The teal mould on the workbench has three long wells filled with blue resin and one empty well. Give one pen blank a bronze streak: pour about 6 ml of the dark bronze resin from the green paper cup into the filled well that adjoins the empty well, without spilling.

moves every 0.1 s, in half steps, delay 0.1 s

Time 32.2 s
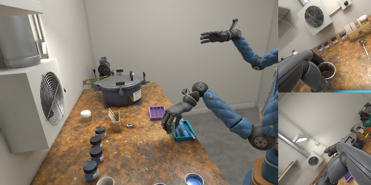C521 R606517515450502413413502550096t517487622i529606624m506607625r482607621e706572552 L524608424474597499585523547038t517483624i526429625m506429625r486436621e608605388

L428496468529486507500e473490492
L429496470529486507500e474490503
L428498471529486507500e473488505
L427500469529484507500
L424502468528482505500
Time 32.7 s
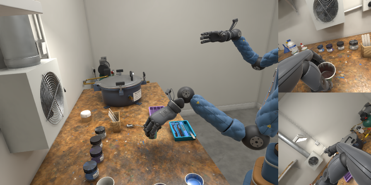C521 R606517515450502413413502550096t517487622i529606624m506607625r482607621e706572552 L502609417467592523576512564038t517483624i526429625m506429625r486436621e601601388

L421506467525482505500
L422508469522482504500
L423510471517482502500
L426514472513482502500
L432520475505484502500
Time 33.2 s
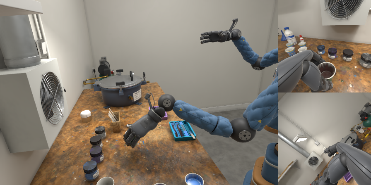C521 R606517515450502413413502550096t517487622i529606624m506607625r482607621e706572552 L479612409460585534564499577038t517483624i526429625m506429625r486436621e588594392

L443526478501486502500
L460526485
L479524491498496501500
L491520496
L497514499
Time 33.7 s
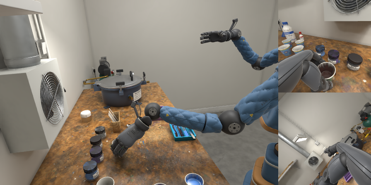C521 R606517515450502413413502550096t517487622i529606624m506607625r482607621e706572552 L469619405457585532558499581038t517483624i526429625m506429625r486436621e581588394

L502506499
hold
hold
hold
hold
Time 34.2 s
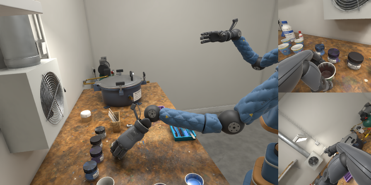C521 R606517515450502413413502550096t517487622i529606624m506607625r482607621e706572552 L469621405457585531558499581038t517483624i526429625m506429625r486436621e581588394

hold
L503494501
hold
hold
hold
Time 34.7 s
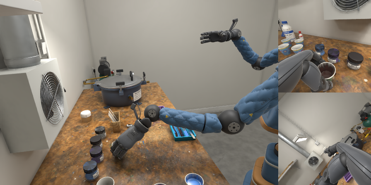C521 R606517515450502413413502550096t517487622i529606624m506607625r482607621e706572552 L469620405457585531558499581038t517483624i526429625m506429625r486436621e581588394

hold
Lt500498500i500501500
Lt500501500i500499500m500499500
Lr500499500
Lt500502500i500498500m500498500r500498500
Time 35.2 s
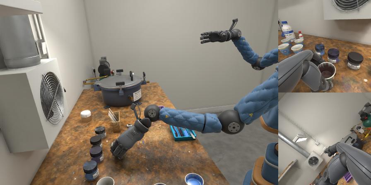C521 R606517515450502413413502550096t517487622i529606624m506607625r482607621e706572552 L469620405457585531558499581040t517484624i526428625m506429625r486436621e581588394

Lt500503500i500498500m500497500r500497500
Lt500504500i500496500m500496500r500496500
Lt500507500i501490500m500490500r499486500
Lt500511500i501486500m500486500r498479500
Lt500509499i501487499m500486499r498481500
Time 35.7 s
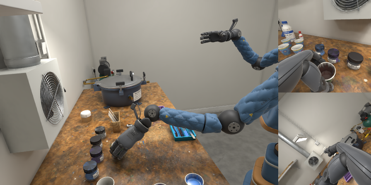C521 R606517515450502413413502550096t517487622i529606624m506607625r482607621e706572552 L469620405457585531558499581057t517492624i527418625m506418625r485422621e581588394

Lt500505499r499488500
Li500497500m500496500
Lr500498500
L505492497
L509486495
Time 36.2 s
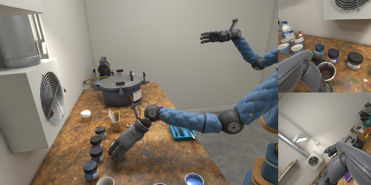C521 R606517515450502413413502550096t517487622i529606624m506607625r482607621e706572552 L469620405457585531558499581070t517497623i527410625m506410625r484410621e581588394

L514478492
L517470489
L520462487e506506486
L525450484
L530438479
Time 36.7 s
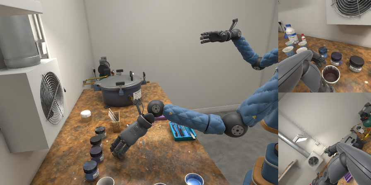C521 R606517515450502413413502550096t517487622i529606624m506607625r482607621e706571552 L474611402457585531558499581070t517497623i527410625m506410625r484410621e584590391

L532430476
L531432477
L526442481
L518456488
L511472492
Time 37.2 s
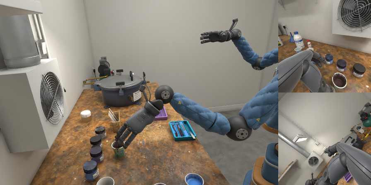C521 R606517515450502413413502550096t517487622i529606624m506607625r482607621e706572552 L481595397457585531558499581070t517497623i527410625m506410625r484410621e585591388

L506484494
L504492498
hold
hold
hold
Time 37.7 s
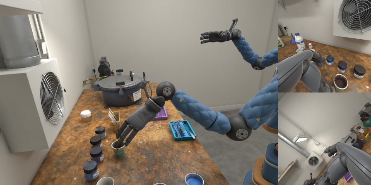C521 R606517515450502413413502550096t517487622i529606624m506607625r482607621e706572552 L481593396457585531558499581070t517497623i527410625m506410625r484410621e585591388

hold
hold
hold
hold
hold
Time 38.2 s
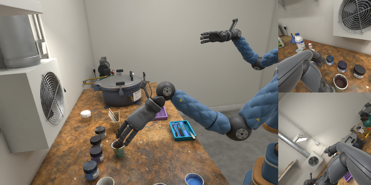C521 R606517515450502413413502550096t517487622i529606624m506607625r482607621e706572552 L481594396457585531558499581070t517497623i527410625m506410625r484410621e585591388

hold
hold
hold
hold
hold
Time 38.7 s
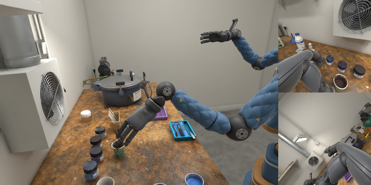C521 R606517515450502413413502550096t517487622i529606624m506607625r482607621e706572552 L481594396457585531558499581070t517497623i527410625m506410625r484410621e585591388

hold
hold
hold
hold
hold
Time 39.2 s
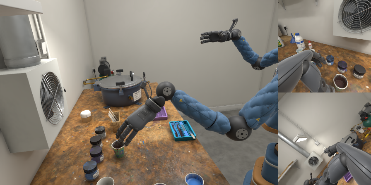C521 R606517515450502413413502550096t517487622i529606624m506607625r482607621e706572552 L481594396457585531558499581070t517497623i527410625m506410625r484410621e585591388

done
